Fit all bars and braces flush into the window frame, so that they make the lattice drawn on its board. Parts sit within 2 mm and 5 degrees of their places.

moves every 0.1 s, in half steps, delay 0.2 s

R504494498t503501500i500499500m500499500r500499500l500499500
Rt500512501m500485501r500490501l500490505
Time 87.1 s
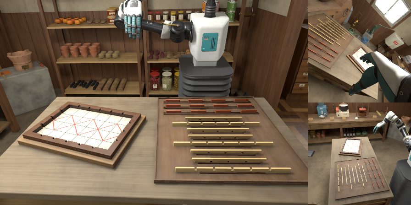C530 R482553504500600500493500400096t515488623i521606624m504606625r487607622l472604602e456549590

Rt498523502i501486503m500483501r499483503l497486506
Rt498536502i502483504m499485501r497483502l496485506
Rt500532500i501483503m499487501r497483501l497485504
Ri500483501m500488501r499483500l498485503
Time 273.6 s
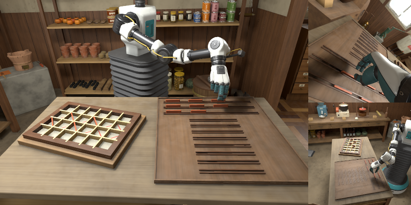C530 R573616463500600500494500400013t516531624i521559626m504559625r491538559l479538555e517589541

hold
hold
hold
hold
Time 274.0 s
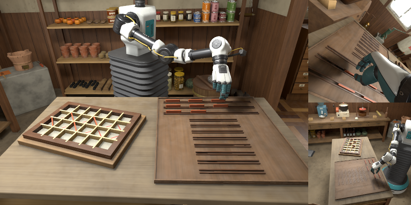C530 R574616464500600500495500400013t516531624i521559626m504559625r491538559l479538555e519589542

R500510504
R500524506
R500540508
R500542506
R500538506
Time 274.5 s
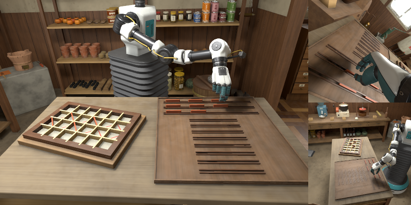C530 R574619465500600501495501400013t516531624i521559626m504559625r491538559l479538555e518590542

R500530504
R500514504
hold
hold
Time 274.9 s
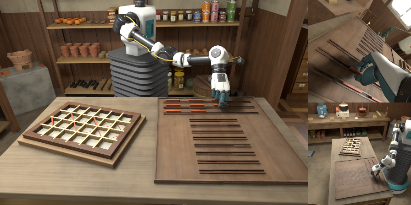C530 R575627465500600500495501400013t516531624i521559626m504559625r491538559l479538555e517593544

hold
Rt499505500i500495498m500495498
hold
Rt499506500m500495499
Rt501507499i500497500m501496499
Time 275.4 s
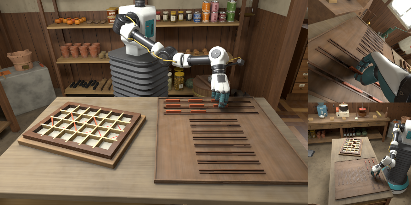C530 R575627465500600500495500400009t515533624i521557624m504557624r491538559l479538555e517593544

Rt501508499i500497500m501496499
Rt501509498m501495498
Rt501510497i499496499
Rt501513496i499495498m500494497
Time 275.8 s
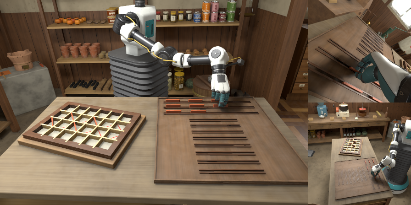C530 R575627465500600500495500400002t515538625i521554625m505554624r491538559l479538555e517593544

Rt501514496i499494498
Rt501514495
Rt501515495
hold
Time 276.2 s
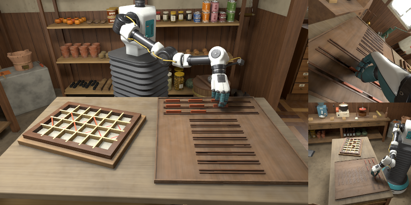C530 R575627465500600500495500400000t515539625i521555625m504554624r491538559l479538555e517593544

hold
R500480502
R496460502
R480438495498504500500
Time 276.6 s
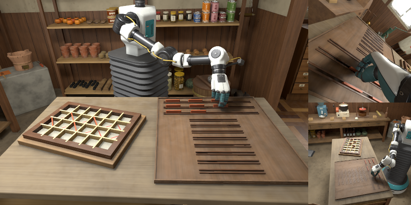C530 R575627465500600500495500400000t515539625i521555625m504555624r491538559l479538555e517593544

R461434488498508500500
R429450476498514498500
R408474467500520496500
R392494462500524496500
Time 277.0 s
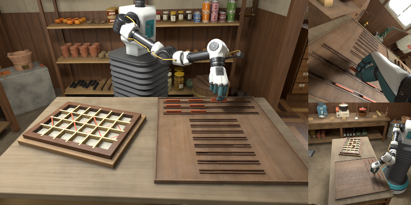C530 R570617463500600499492499400000t515540624i521555625m504555624r491538559l479538555e517592542

R390496462500524498500
R390498462500524498500
R392496462500524498500
R390498462498524498500
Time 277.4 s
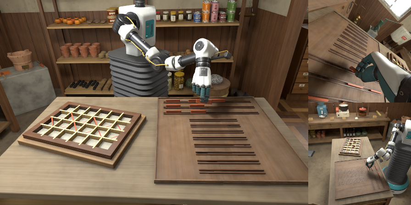C530 R550615456503600499477500403000t515540624i521555625m504555624r491538559l479538555e508599537

R392496462498524498500
R392496462498524498500
R392496462500524496500
R392498462500524496500
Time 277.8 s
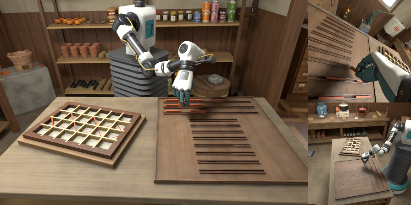C530 R529616448505600498462500408000t515540624i521555625m504555624r491538559l479538555e496605530

R390496462500526498500
R390496462498526498500
R392496464498524498500
R392498464498524498500
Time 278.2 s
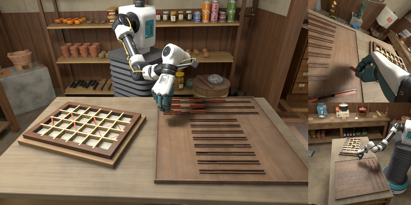C530 R508616440507600497447501415000t515540624i521555625m504555624r491538559l479538555e482607523

R392496462498524498500
R392496462500524496500
R392496462500524496500
R392496462498524496500
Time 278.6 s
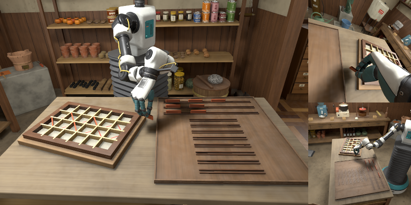C530 R487616432508600495434501425000t515540624i521555625m504555624r491538559l479538555e466605516

R392496462498524498500
R392496462498524498500
R396496464498524498500
R405496469498522498500
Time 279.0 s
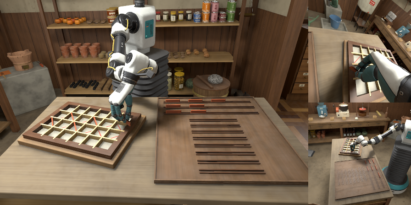C530 R466616424510599493423503436000t515540624i521555625m504555624r491538559l479538555e452600512

R419496474500518498500
R439494481500512498500
R457494488498510498500
R476494495498506500500
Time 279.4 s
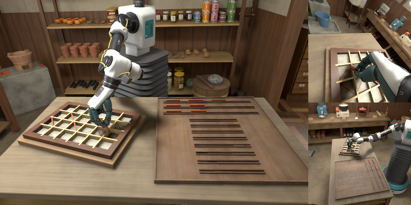C530 R449616417510599492415505448000t515540624i521555625m504555624r491538559l479538555e444594509

R490496501
hold
hold
hold
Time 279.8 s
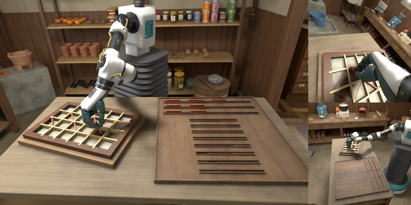C530 R444616415510599491413505450000t515540624i521555625m504555624r491538559l479538555e442592508

R500496504498500502500
R502498504496502504500
R502500504494504506500
R502502504492504506500
R500502504
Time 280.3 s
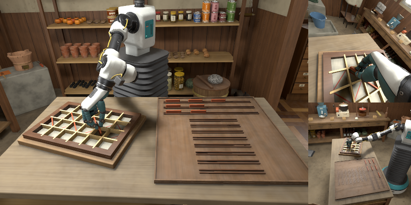C530 R445616415509599489413502451000t515540624i521555625m504555624r491538559l479538555e442592508

R500502504
R500502504498500500500
R500506506
R500508506496500498500
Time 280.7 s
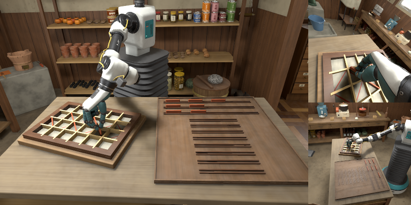C530 R445617415507599486412499452000t515540624i521555625m504555624r491538559l479538555e442594509

R498504508496500498500
R496500508
R495498510502500500500
R498498508506500502500
